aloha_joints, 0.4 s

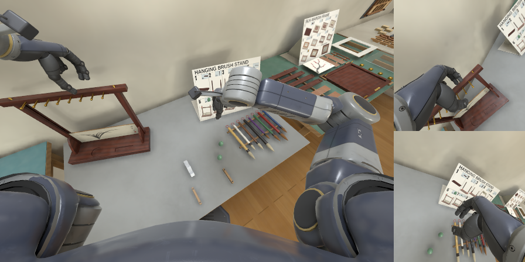R joints 32 83 -75 118 53 -100 76, 442 -80 280, -1 0 -100, 100 0 -1, 28, tips 15 25 125, 24 68 126, 6 68 126, -10 40 66, -22 39 60. L joints 77 90 -46 104 84 -98 23, 432 353 424, 1 0 -100, -100 2 -1, 47, tips 15 -16 124, 24 -78 125, 6 -78 125, -10 -40 66, -22 -39 59. Torso joints 566. Base. Head 0 57. Camera 102 1 674, 54 0 -84, 0 -100 0
[1.342, 1.575, -0.811, 1.815, 1.474, -1.715, 0.401, 0.49, 0.015, -0.016, 0.124, 0.024, -0.078, 0.125, 0.006, -0.078, 0.125, -0.010, -0.040, 0.066, -0.022, -0.039, 0.059, 0.562, 1.449, -1.315, 2.057, 0.933, -1.741, 1.329, 0.29, 0.015, 0.025, 0.125, 0.024, 0.068, 0.126, 0.006, 0.068, 0.126, -0.010, 0.040, 0.066, -0.022, 0.039, 0.060, 0.566, 0.000, 0.000, 0.000, -0.001, 1.001]

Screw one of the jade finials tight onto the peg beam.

[1.245, 1.539, -0.888, 2.065, 1.440, -1.687, 0.661, 0.49, 0.015, -0.016, 0.124, 0.024, -0.078, 0.125, 0.006, -0.078, 0.125, -0.010, -0.040, 0.066, -0.021, -0.039, 0.060, 0.563, 1.447, -1.317, 2.057, 0.931, -1.739, 1.330, 0.29, 0.015, 0.025, 0.125, 0.024, 0.068, 0.126, 0.006, 0.068, 0.126, -0.010, 0.040, 0.066, -0.021, 0.039, 0.060, 0.567, 0.000, 0.000, 0.000, 0.000, 0.998]
